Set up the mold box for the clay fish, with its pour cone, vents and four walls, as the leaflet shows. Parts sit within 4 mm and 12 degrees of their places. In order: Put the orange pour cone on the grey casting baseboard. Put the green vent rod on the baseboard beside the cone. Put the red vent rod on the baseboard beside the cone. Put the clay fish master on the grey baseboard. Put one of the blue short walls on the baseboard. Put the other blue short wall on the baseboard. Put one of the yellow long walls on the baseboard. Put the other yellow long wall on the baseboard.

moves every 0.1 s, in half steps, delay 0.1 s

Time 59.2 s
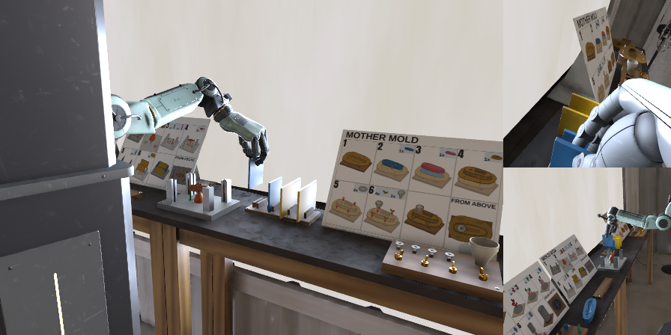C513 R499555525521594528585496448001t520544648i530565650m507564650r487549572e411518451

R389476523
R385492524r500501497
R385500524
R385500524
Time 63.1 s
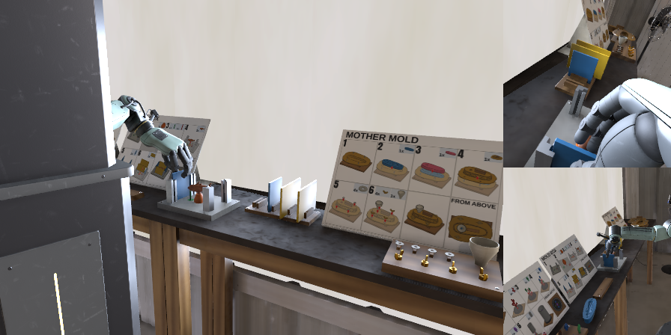C513 R437570538522594526585494448022t520535649i531576650m508576650r487549573e387523450

R517454495t500501500
R543470488
R569488481r500500502
R595498474r500500501
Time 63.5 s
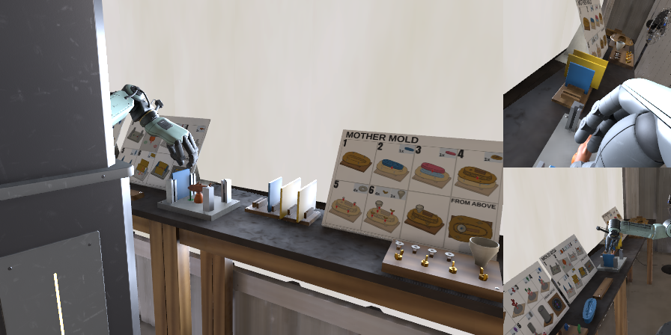C513 R444563536522594526585494447022t520535649i531576650m508577650r487548579e388523450

R614500467502500500500
R621500465
R621498465
R621498465
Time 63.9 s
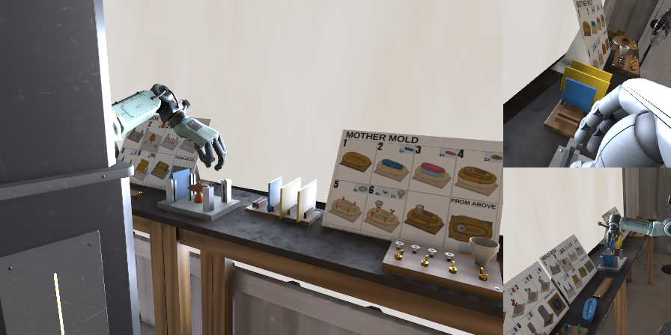C513 R469563529521594526585496448022t520536649i531577650m508577650r487548580e396524448

R621498467500498498500
R621498467
R619500464502500500500
R608498468
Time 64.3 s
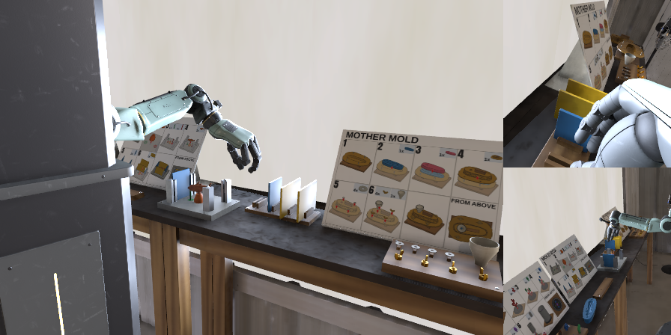C513 R496562522520594527586496448022t520536649i531577650m508577650r487548580e406521447

R591500473
R561514481
R533524490
R513518496
